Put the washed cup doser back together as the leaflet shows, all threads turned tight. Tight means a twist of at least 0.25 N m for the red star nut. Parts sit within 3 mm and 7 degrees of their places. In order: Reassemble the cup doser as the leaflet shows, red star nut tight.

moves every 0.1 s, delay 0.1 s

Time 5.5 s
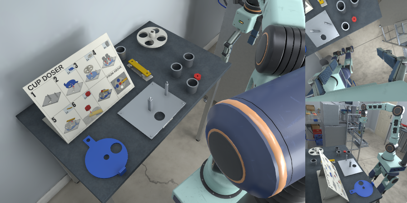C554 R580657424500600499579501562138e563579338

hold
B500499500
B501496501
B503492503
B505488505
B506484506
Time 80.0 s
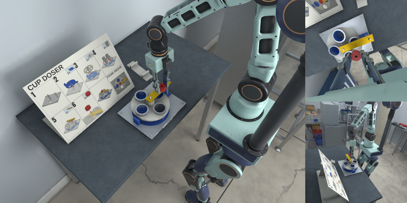C554 R509699418507600495572499570036e576580405

R475506489503484505500
R485512493501487503500e489504508
R492515497500491502500
R497510500500495501500
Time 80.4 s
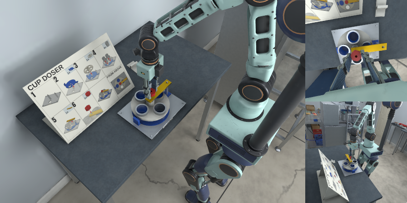C554 R499703414502600500555499583036e571582406

R500503500
hold
hold
R500503500
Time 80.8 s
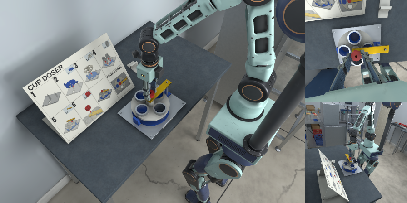C554 R499704414501600500553499585036e569582407

R500505499
R500506500
R500505500
R499504500
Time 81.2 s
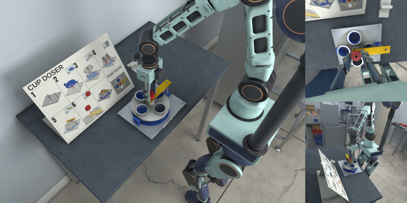C554 R499706414501600500553499585036e568583408

R500504500
hold
R501502499
hold
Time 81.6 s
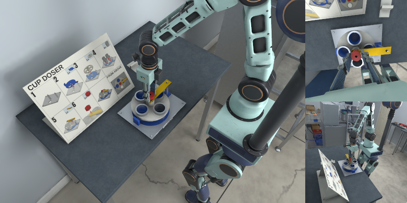C554 R499707414501600501553499585036e568583408

hold
R501501499500508500500
R501501499500518500500
R501502499500533500500
R501502499500547501500
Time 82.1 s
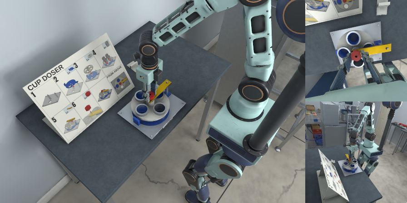C554 R499707414501600501563499577036e567583408

R501502499500553501500
R501501499500554501500
R501501499500554501500
R501501499500553501500
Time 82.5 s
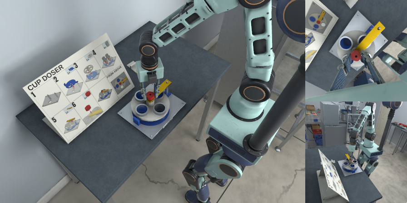C554 R499707414501600501599499514036e567583405

R500501499500554501500
R500501499500554501500
R500501499500553501500
R500501499500552501500
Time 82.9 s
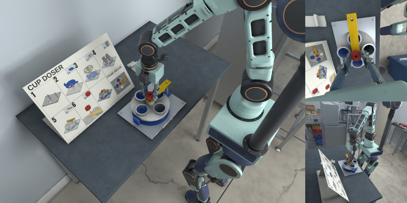C554 R499707414501600501579500438036e566583403

R500501499500542501500
R500501499500530501500
R500501499500517501500
hold
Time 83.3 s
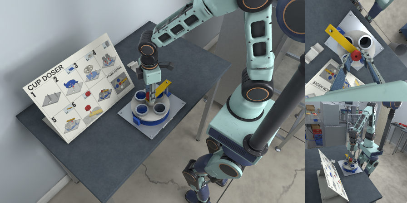C554 R499708414501600500528500404036e566583401

hold
R500501499500492500514
R500500500500482500500
R500500500500468500500
